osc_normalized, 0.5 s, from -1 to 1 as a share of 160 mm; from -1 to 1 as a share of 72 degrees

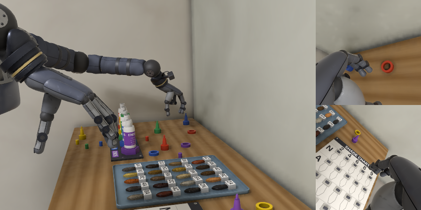R 406 -315 238, 0 0 -100, 96 30 0, 96, tips 15 -12 123, 21 106 124, 4 106 125, -13 107 122, -28 104 102. L 581 560 105, -1 -1 -100, -77 -63 1, 57, tips 14 -11 124, 23 -82 125, 6 -83 125, -10 -40 66, -22 -40 59. Base. Camera 573 -849 395, -5 98 -18, 100 4 -5

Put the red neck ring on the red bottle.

[0.000, 0.000, 0.000, 0.000, 0.000, 0.000, -1.00, 0.000, 0.000, 0.000, 0.000, 0.000, 0.000, 0.000, 0.000, 0.000, 0.000, 0.000, 0.000, 0.000, 0.000, 0.000, 0.403, 0.139, -0.236, -0.006, 0.001, 0.006, -0.19, 0.000, 0.000, 0.000, 0.000, 0.000, 0.000, 0.000, 0.000, 0.000, 0.000, 0.000, 0.000, 0.000, 0.000, 0.000, 0.000, 0.000, 0.000]
